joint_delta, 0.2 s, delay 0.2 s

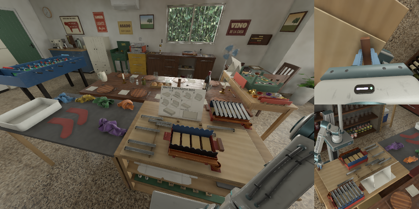R joints 47 40 -10 105 12 35 -3, 356 -410 30, 1 0 -100, -88 -48 0, 23. Torso joints 519. Base. Camera 9 167 726, 79 16 -59, 20 -98 0

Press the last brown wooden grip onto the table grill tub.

R485448490503486548508487
